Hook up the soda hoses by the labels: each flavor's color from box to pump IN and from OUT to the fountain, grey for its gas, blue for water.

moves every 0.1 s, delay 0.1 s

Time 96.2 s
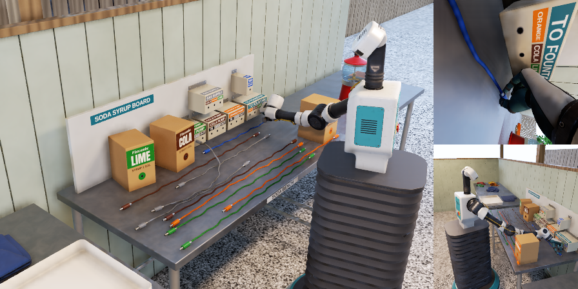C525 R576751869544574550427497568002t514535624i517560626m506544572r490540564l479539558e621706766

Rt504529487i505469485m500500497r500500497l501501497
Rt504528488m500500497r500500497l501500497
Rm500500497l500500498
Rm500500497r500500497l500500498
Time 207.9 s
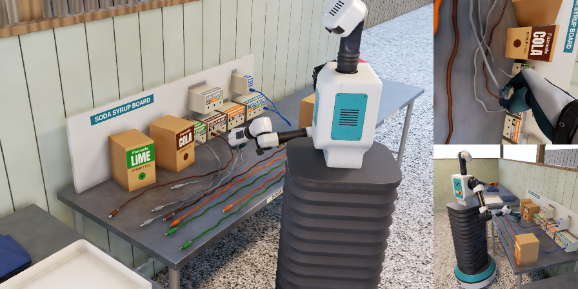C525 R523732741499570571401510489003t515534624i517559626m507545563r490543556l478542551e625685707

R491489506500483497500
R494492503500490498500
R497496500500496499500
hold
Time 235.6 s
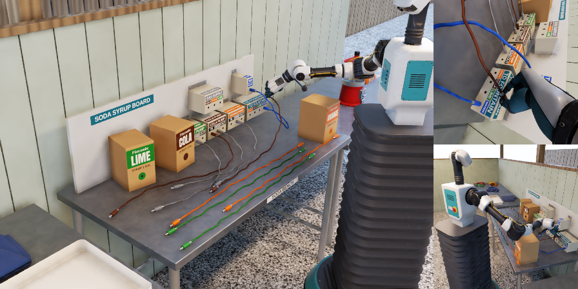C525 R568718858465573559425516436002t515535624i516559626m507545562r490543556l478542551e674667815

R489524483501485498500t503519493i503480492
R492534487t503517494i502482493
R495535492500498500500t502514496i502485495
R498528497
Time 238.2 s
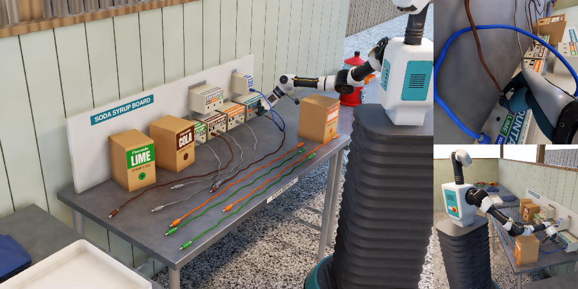C525 R560739854458576550439517423003t515534624i516559626m507545562r490543556l478542551e654676803

R499498500
hold
hold
R498497501t501519493i504481492
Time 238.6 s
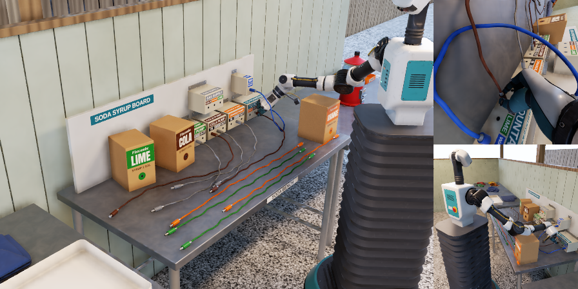C525 R560740854458576550439517423003t515534624i516559626m507545562r490543556l478542551e653676803

R497497502500499500500t500514495i503485494
R496497503500498500500t500517494i503482493
R496497503500497500500t500520493i502480492
R495497503t500523491i503477490
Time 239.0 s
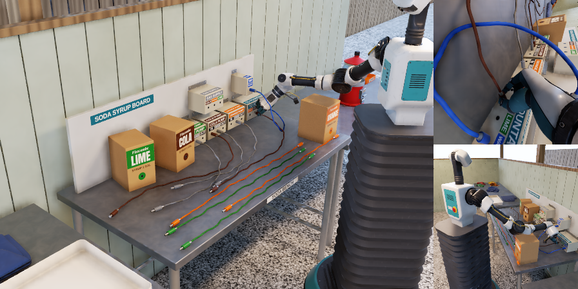C525 R559740855458577548441517421003t516534624i517559626m507545562r490543556l478542551e651675802

R495497503501498500500t500526490i504475489
R496498501t501528488i504472487
Rt501529487i505471486
Rt500529487
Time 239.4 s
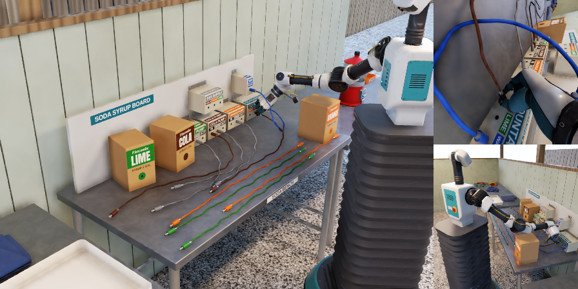C525 R558740856457577547443517420002t517535624i516559625m507545562r490543556l478542551e647673802

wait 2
R499498499
R501499498
R501499498
R500499498500500500500
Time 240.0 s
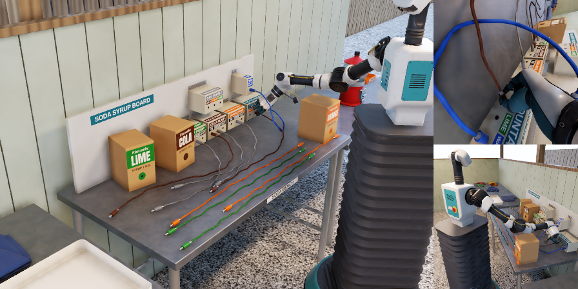C525 R558740856457577548443518420002t516535624i516559626m507545562r490543556l478542551e648674802

hold
hold
R500498498
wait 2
Rt500528487i506470485
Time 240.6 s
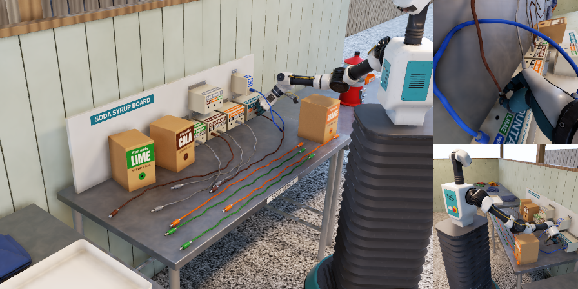C525 R558740856457577548442517420003t515534624i516559626m507545562r490543556l478542551e648674802

Rt499524490i505474488
Rt499511497i502489497
Rt500499500i500501500
Rt500497500i499503500
Rt500496500i499504500
Ri500504500
Rt500498500
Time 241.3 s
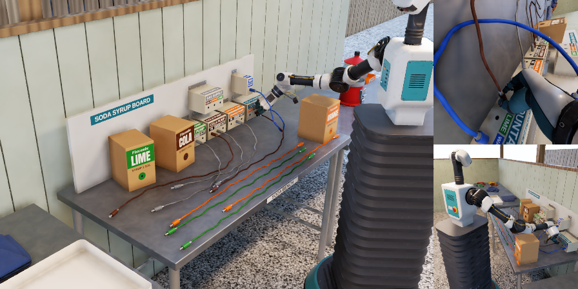C525 R558740856457577548443517420009t515530624i515563626m507545562r490543556l478542551e648674802

Rm500499503r500498502l500499502
R502497498m500499504r500499504l500499503
R505498496500502500500i500499500m500499508r500498507l501497504
R507498493500504500500m500500505l501499505
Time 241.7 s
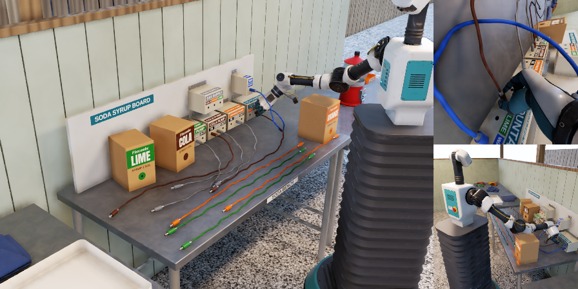C525 R559740855457577548442517421010t515530624i516565626m507544567r490542560l478540554e650675802

R509498492501504501500m500500503r500500504
R509497492501504501500m500500502r500500502l500500503
R507498494r500500502
R503498496m500500502l500500502
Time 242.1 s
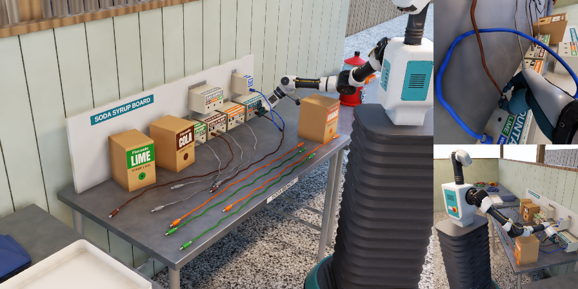C525 R562740853460576551438518424009t515530624i516564626m507543571r490541564l478539558e658678803

Rm499500502r500500502
Rm499500502r500499501
Rm500500502r500499501
Rm500500502
R501498499t499505500i500493500
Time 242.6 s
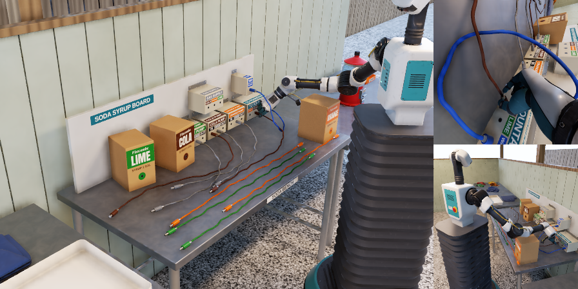C525 R562740852460576551438517424009t515530624i516564626m506543573r490540566l478539559e658678803

hold
R501498500t500505500i501493499
Rt500504500i501493499
Rt500504500i501494500
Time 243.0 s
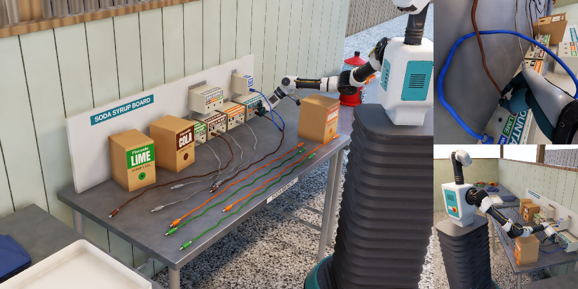C525 R562740853459576551438517424001t515535624i516557626m506543574r490540566l478539559e658678803

Rt500502500i499500500
Rt501507498i501493497
Rt501513496i502486495m500500497r500500497l501500498
R501496499t501518494i503483493
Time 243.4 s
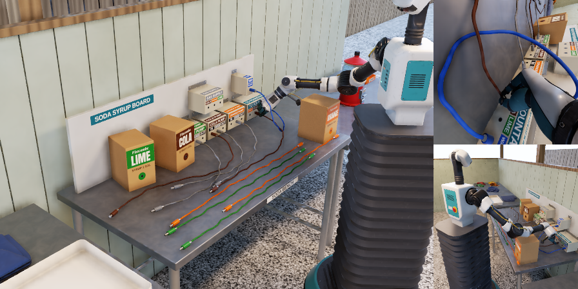C525 R562740853460576551438517424000t515535625i516555626m506543574r490540566l478539559e658678803

R500496499m500500497r500500497l501500497
R499496501t502519494i503484494m500500497r500500497
R497496502m500500497r500500497l500500498
R496496502t501519494m500500497r500500497l500500498
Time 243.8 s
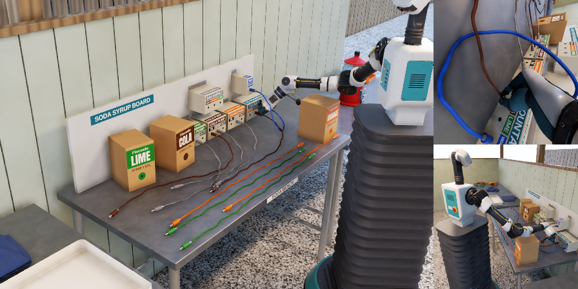C525 R562739853460576550438517424000t516536625i518553626m506543570r490540562l479540556e657677803

R496497502m500500497r500500497l500500498
hold
Rm500500497r500501497l500501498
hold
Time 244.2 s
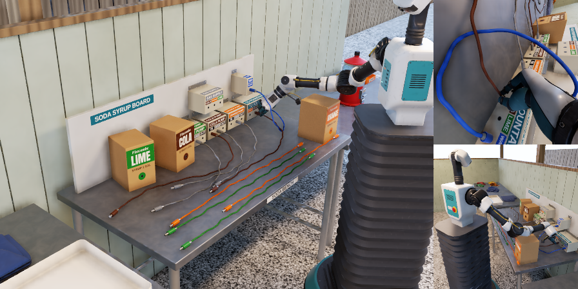C525 R562739853460577550438517424000t517537625i519554627m506544566r490540558l479540553e656677803

Rm500500497l500501498
R496497501
R494496502m500501498r499501499l500501499
R492495502
R490494504
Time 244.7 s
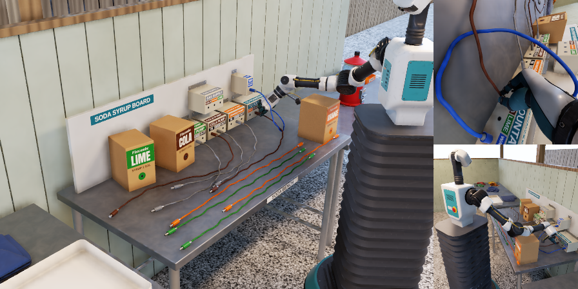C525 R561739853460577550438517424000t518536625i520554627m506544563r490541556l478541551e655677803

R490494505m500501500r500502499
R489494506
R489495507
R489496507t496514495i499485494
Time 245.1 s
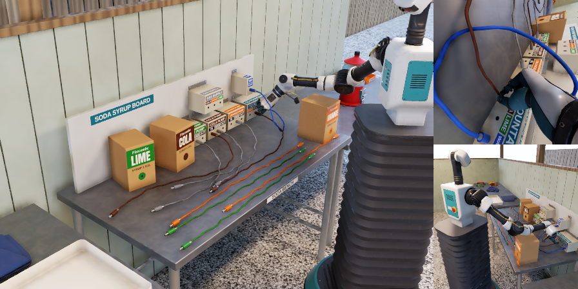C525 R560739854461577550438517424000t520537625i520554627m506545563r490543556l478542551e652676802

R489495508t495510497i498490496m500499502r500499501l501500501
Rm500499503r500499503l501499502
hold
Rm500500503r500499503l500499502
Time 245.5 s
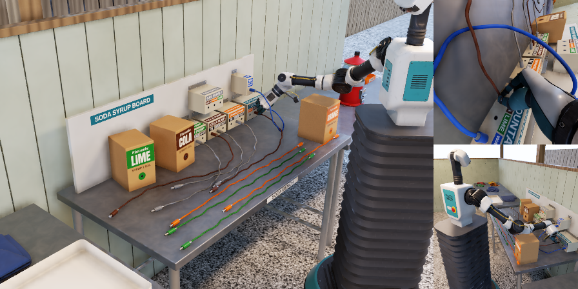C525 R559738854461577549438517423000t519536625i517552626m506544565r490542558l479541553e650675802

hold
R494498505t497510497i501492498m500500502
R499498500t497504498i500499499m500499503r500500502l500500502
R502497496t496496499i499508500m500499505r500498503l501499504
R502498496t497492499i499511499m500500506r500498504l500500503
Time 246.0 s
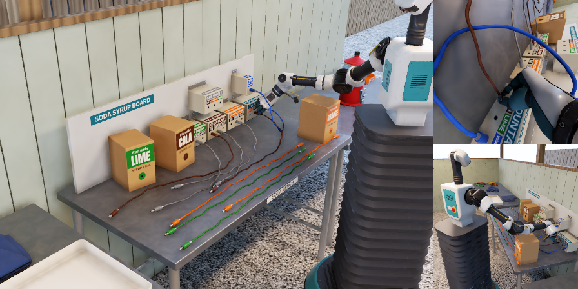C525 R559738854460577550438518424000t518536625i517554626m506544569r490541561l478540555e654676803

R501496496i499512499m500500502l500500502
R503491495t499494500i499507500m500500502r500500502l500500502
R506485494t499498500r500500502l501499502
R509482492
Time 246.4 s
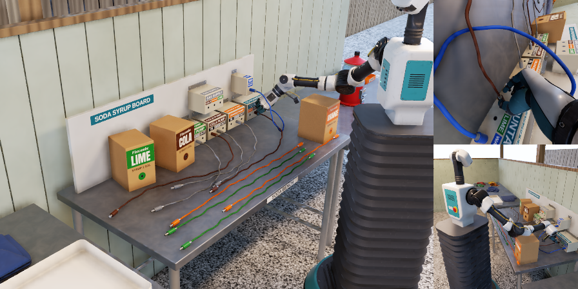C525 R560736853460576551438518424011t515528624i516565625m506543573r490539564l478540559e658677805

R512476494m500500501r500501501
R515465503r500501501
R516458508500501500500
R517458504500503500500
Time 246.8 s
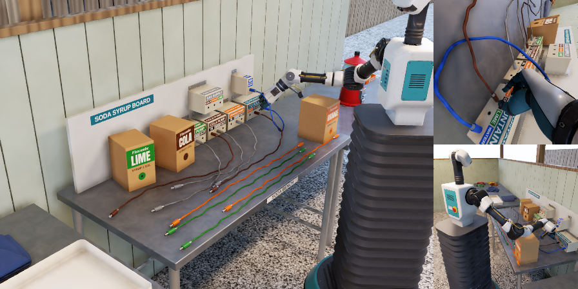C525 R565724853460576551437518424011t515528624i515565625m506543574r490540566l479539560e670669813

R517465496500507500500
R513475489500512500500
R510483485500517500500
R508488482500519500500
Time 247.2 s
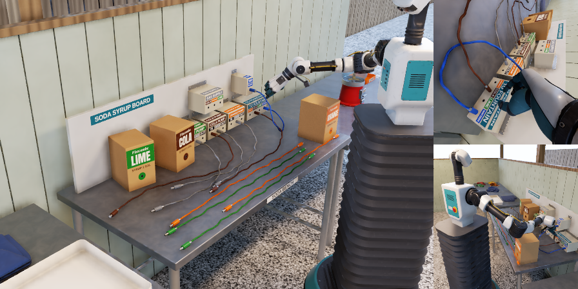C525 R572712851467576556428518433011t514528624i515565625m506543574r490540566l479539560e680655821

R508490482499519500500
R508491482499519500500
R508491483500519501500
R508491482500519501500
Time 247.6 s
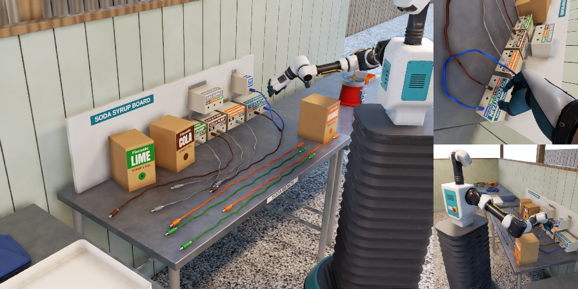C525 R575708845481576562414518452011t514528624i515565625m506543574r490540566l479539560e683655821

R508491483500519500500
R508491483500519500500
R508490483501519500500
R508490483501519499500
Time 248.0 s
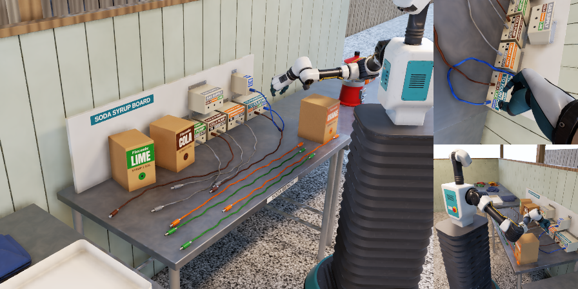C525 R580705838501576565403517481011t514528624i515565625m506543574r490540566l479539560e681670813

R509487483500516499500
R515479481500509500500
R517477484
R512486491
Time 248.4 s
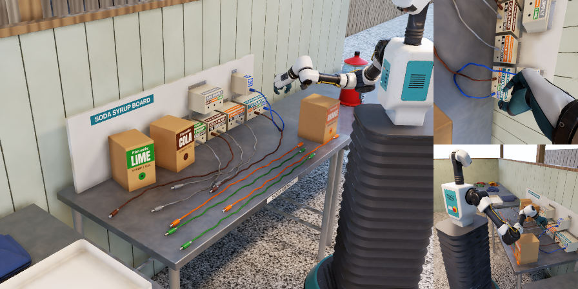C525 R585698830512576564401517499011t514528624i515565625m506543574r490540566l479539560e681671812

hold
R499499498
hold
hold
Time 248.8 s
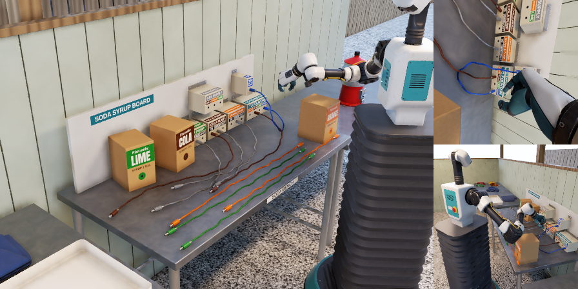C525 R588696829513576564401517499011t514528624i515565625m506543574r490540566l479539560e682668814

hold
hold
R499500499
R498500499
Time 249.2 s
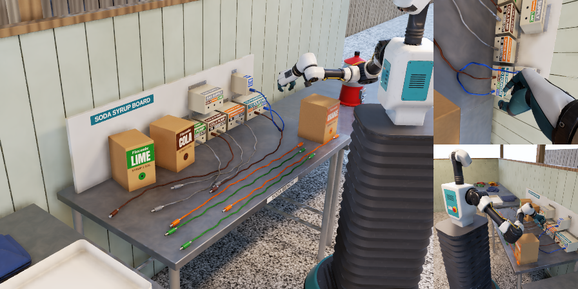C525 R587696829513576564401517499011t514528624i515565625m506543574r490540566l479539560e681669813

hold
hold
hold
B503504498
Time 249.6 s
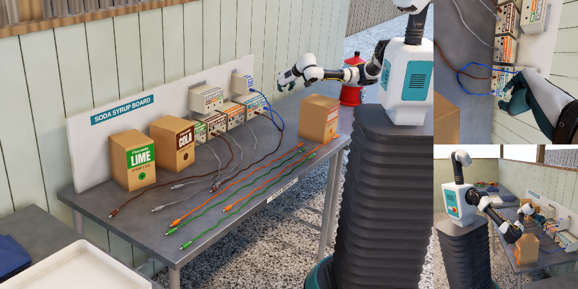C525 R587696829513576564401517499011t514528624i515565625m506543574r490540566l479539560e681670813

B510513495
B518524491
B526533487
B532541484
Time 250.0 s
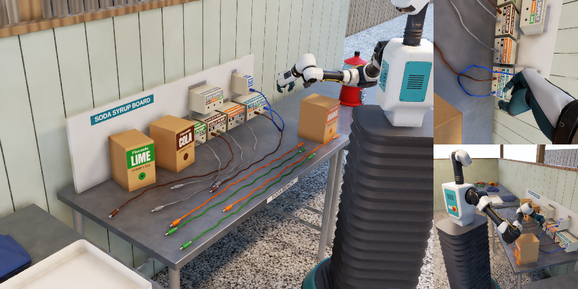C525 R584696823514576563401517502011t514528624i515565625m506543574r490540566l479539560e676672803

B537546482
B538549481
B538549480
B536546481
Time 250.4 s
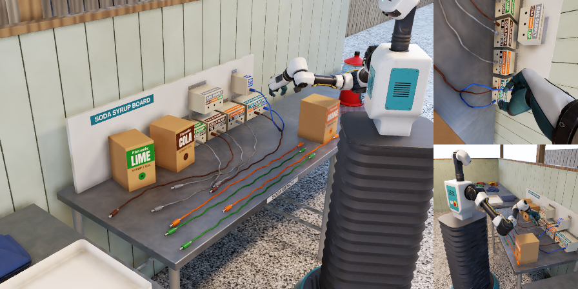C525 R573696808518576563402517507011t514528624i515565625m506543574r490540566l479539560e665670784

B533542483
B527535486
R501499500 B521526489
B513516493
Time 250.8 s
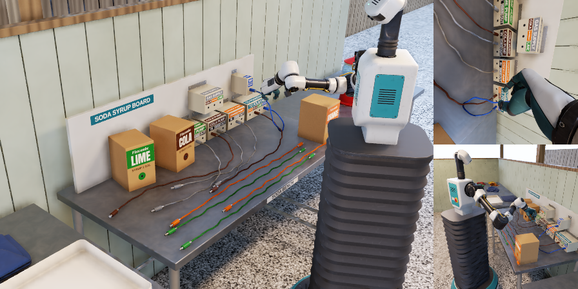C525 R564696797521576562402517512011t514528624i515565625m506543574r490540566l479539560e656670770

B505506498
hold
hold
hold
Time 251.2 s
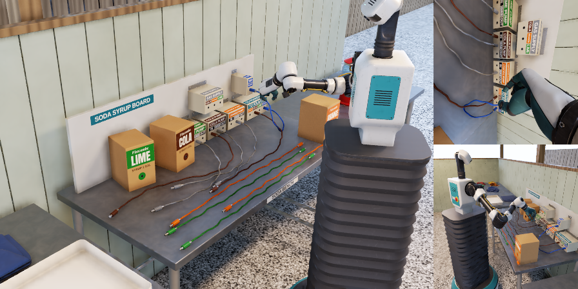C525 R564697797521576561402517512011t514528624i515565625m506543574r490540566l479539560e655669769

hold
hold
hold
hold
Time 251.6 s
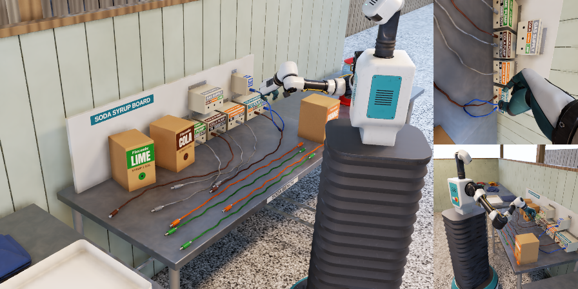C525 R564696796521576562402517512011t514528624i515565625m506543574r490540566l479539560e655671768

hold
hold
R502501498500501500500
R515512493502507502500
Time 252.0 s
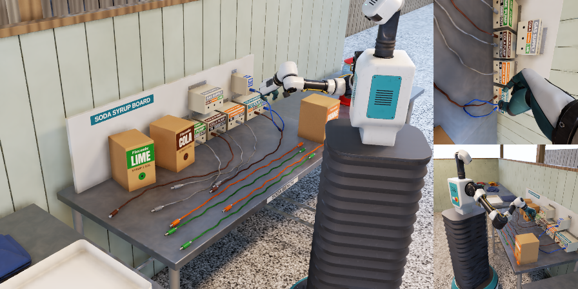C525 R564697797521576561402517513011t514528624i515565625m506543574r490540566l479539560e655670768

R529525489503513504500
R537532487503515504500
R538532487503516504500
R538533487504516504500
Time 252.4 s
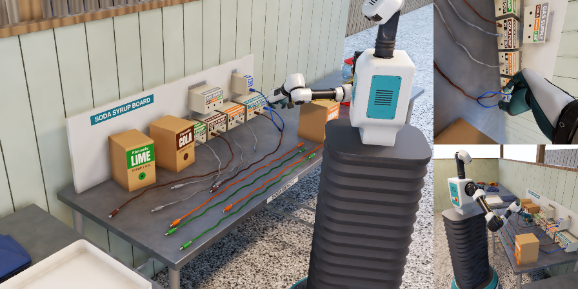C525 R579709792529575559406510533011t514528624i515565625m506543574r490540566l479539560e666676761

R537534487504516504500
R535534487503516504500
R533535488503516504500
R528535491503515504500
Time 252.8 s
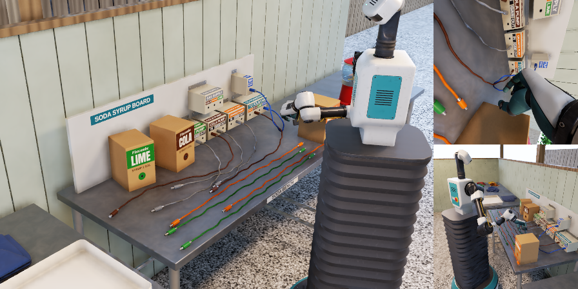C525 R595724787538575555416502555011t514528624i515565625m506543574r490540566l479539560e676687743

R521534493503513503500
R512529495502508502500
R506523497501504501500
R502516499
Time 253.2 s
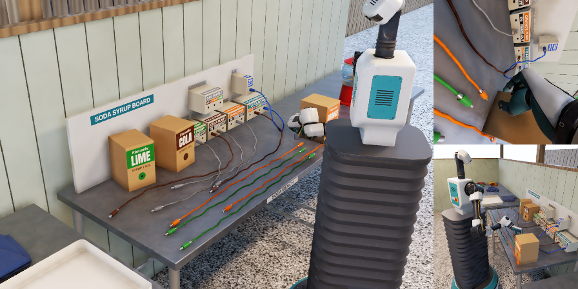C525 R602737784542574552424498565011t514528624i515565625m506543574r490540566l479539560e678693731

R500512500
R499506500
hold
hold
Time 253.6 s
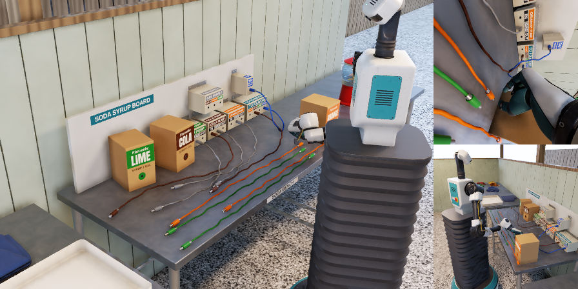C525 R602741785542575552424497565011t514528624i515565625m506543574r490540566l479539560e678693729

hold
R499499499
R499500499t501501500i500499500
R499507499t501505499i500495499m500500499r500500499l500500499
R499514499500499499500t501500500i500499500m500501500r499500500l499500500
R499516498t500505499i500495499m500500499r500500499l500500499
R500514498500499500500t500498500i500501500m500500501r500500501l500500501
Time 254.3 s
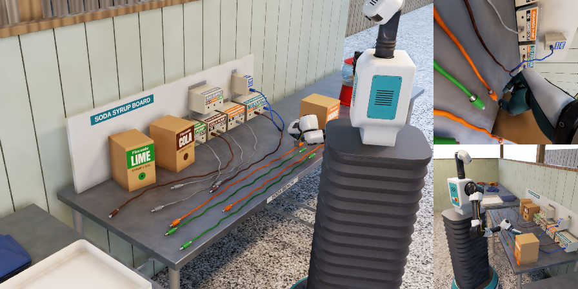C525 R602745785542574552424498565008t515531624i515563625m506544574r490540566l478539559e677695727

R500511499t500504499i500496499m500500499r500500499l501500500
R499508499t500498501i500502501m500500501r500500501
R499506499
R499504499
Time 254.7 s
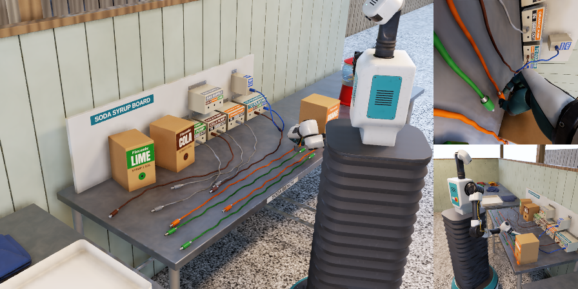C525 R602750784542574552424498564006t515532624i516562625m506543574r490540566l479539559e676696725

R499503500
R499502500
R499501499
hold
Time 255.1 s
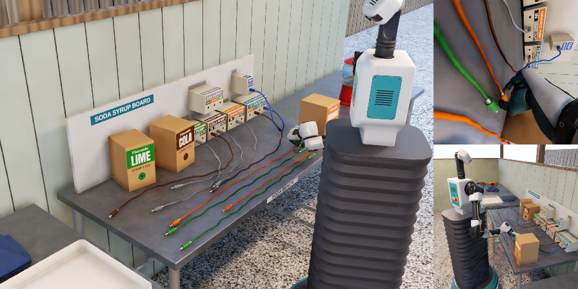C525 R602751784542574552423498564009t514530624i516563626m506543575r490540566l479539559e676696725

hold
Rt501506500i500494500
hold
Rt501506500i501493500
Rt501502500i501495499
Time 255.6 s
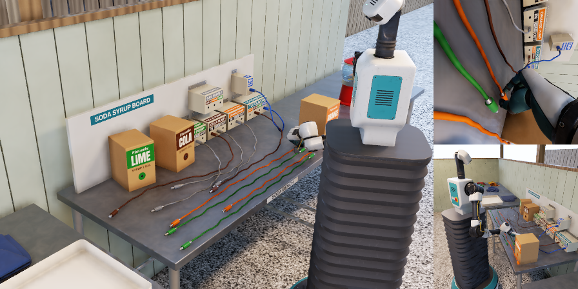C525 R602751784542574552423498564005t514533625i515562627m506543575r490540566l479539559e676696725

Rt502512496i503485495m500500498r500500498l500500499
Rt504523491i505475489m500500497r500500497l500500497
Rt504530486i506469484m500500497
Ri506470485m500500497r500500497l501500497
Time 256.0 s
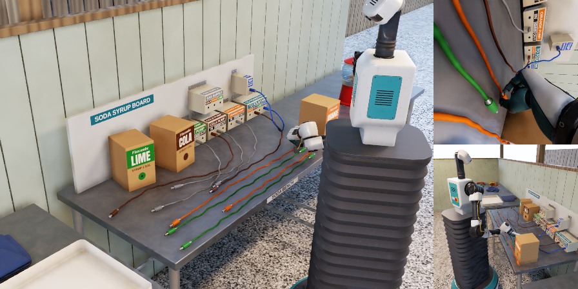C525 R602751784541574553423497564002t514534624i515559626m506544573r490540565l479539558e676696725

Rt504530487m500500497r500500497l501501498
Ri506470485m500500497r500500497l501501498
Rm500500497r500500497l500500498
R499497500
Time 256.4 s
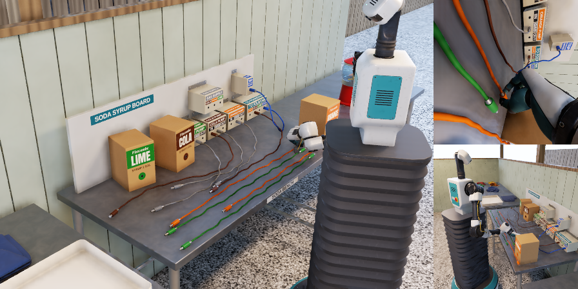C525 R602751784541574553423497564002t514535624i516559626m507544569r490540561l479540554e676696725

R495481503m500500497r500501497l500500498
R488462507500499500500t504527489i505473488m500500497l500501498
R480456512500494499500t503519494i503481493m500500497r500501498l500501498
R474460516501490498500t502514495i502485495m500500497r499501498
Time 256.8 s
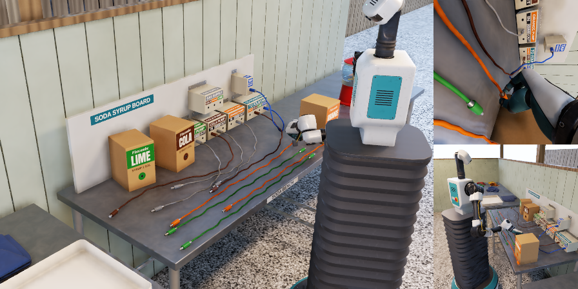C525 R597739788540574554421498561002t514535624i516559626m507544565r490541558l479540552e675693733

R470464518501489498500l500501499
R467465519500488498500m500501498r499501499
R467465520500488498500r500502499
R468465520500488498500
